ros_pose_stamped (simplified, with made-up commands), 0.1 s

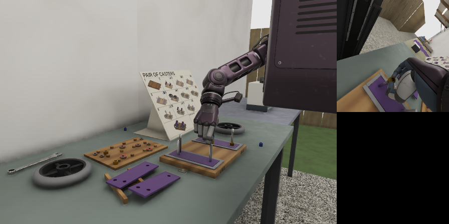R 299 -147 77, 0 2 -100, -26 96 2, 5, tips 14 26 90, 15 49 91, 5 38 54, -8 35 48, -18 34 44. Base. Camera 28 445 307, 57 -80 -21, -81 -58 1
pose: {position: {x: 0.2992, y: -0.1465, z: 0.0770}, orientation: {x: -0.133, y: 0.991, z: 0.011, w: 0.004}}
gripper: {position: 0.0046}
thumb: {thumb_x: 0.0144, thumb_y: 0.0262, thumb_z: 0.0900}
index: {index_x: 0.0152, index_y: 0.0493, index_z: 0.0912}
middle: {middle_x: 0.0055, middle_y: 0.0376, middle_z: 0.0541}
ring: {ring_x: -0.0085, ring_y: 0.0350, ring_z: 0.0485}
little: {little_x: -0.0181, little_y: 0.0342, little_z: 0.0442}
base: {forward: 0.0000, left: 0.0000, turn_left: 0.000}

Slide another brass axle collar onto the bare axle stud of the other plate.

pose: {position: {x: 0.2990, y: -0.1467, z: 0.0718}, orientation: {x: -0.133, y: 0.991, z: 0.011, w: 0.004}}
gripper: {position: 0.0000}
thumb: {thumb_x: 0.0148, thumb_y: 0.0305, thumb_z: 0.0883}
index: {index_x: 0.0161, index_y: 0.0446, index_z: 0.0886}
middle: {middle_x: 0.0055, middle_y: 0.0371, middle_z: 0.0544}
ring: {ring_x: -0.0088, ring_y: 0.0344, ring_z: 0.0491}
little: {little_x: -0.0177, little_y: 0.0342, little_z: 0.0442}
